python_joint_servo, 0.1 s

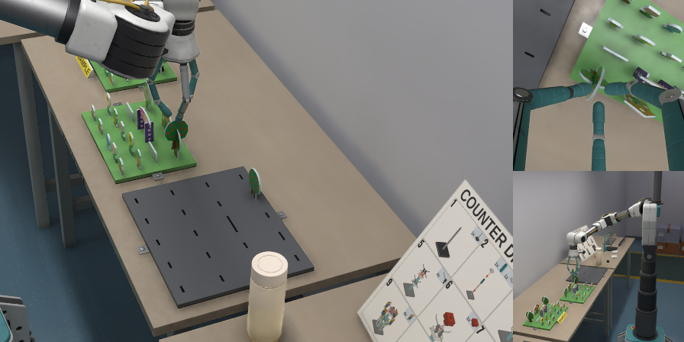R joints 66 26 -90 91 70 -79 -16, 569 -57 110, -3 3 -100, 14 99 3, 18, tips 0 -16 199, 13 8 199, -13 8 199. Torso joints 467. Base. Camera -99 -1442 1124, 43 67 -60, 86 -50 5
arm.servo_j([1.154, 0.462, -1.577, 1.594, 1.219, -1.374, -0.273])
arm.gripper.move(0.018)
arm.move_thumb(0.000, -0.016, 0.199)
arm.move_index(0.013, 0.008, 0.199)
arm.move_middle(-0.013, 0.008, 0.199)
torso.move(0.467)
base.move(0.000, 0.000, 0.000)

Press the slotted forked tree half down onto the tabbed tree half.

arm.servo_j([1.158, 0.440, -1.574, 1.580, 1.223, -1.382, -0.268])
arm.gripper.move(0.019)
arm.move_index(0.014, 0.008, 0.200)
